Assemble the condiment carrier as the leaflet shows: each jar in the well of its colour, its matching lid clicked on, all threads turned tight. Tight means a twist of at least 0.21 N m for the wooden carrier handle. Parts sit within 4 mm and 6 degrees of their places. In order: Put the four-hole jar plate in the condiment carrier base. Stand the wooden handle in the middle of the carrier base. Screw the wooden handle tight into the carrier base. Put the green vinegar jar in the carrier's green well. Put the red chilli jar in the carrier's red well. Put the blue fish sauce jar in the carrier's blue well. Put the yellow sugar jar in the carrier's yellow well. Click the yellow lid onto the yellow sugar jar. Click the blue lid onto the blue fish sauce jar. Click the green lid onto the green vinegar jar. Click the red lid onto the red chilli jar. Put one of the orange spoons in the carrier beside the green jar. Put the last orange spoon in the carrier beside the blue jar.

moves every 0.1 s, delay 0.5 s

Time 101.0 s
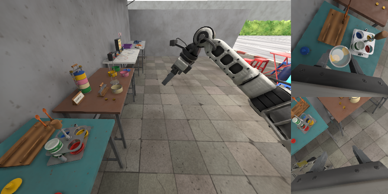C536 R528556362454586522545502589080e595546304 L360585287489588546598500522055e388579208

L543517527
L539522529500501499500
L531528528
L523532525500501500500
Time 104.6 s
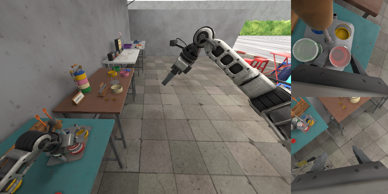C536 R528556362454586522545502589080e595546304 L406625318492589546598499519067e400592223

L530476472500526500477
L530479471500526500500
L525481475499522500500
L518485482499517500500
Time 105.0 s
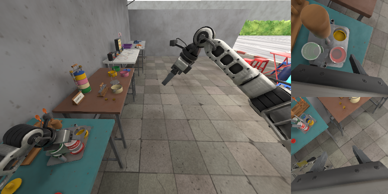C536 R528556362454586522545502589080e595546304 L407614317496589546600500510067e396588225

L511490489500510500500
L505496495500504499500
hold
hold
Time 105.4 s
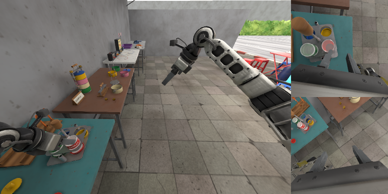C536 R528556362454586522545502589080e595546304 L418601307512588545596500474044e390583220

L500500501500500500500
B500500502
B500500506
B500500512
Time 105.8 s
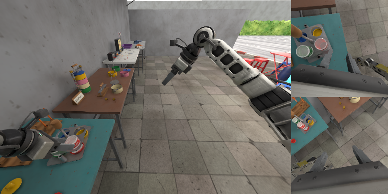C536 R528556362454586522545502589080e595546304 L424597301520589542591500458044e387580218

B499500517
B499500521
L499500499 B500500525
B500500530
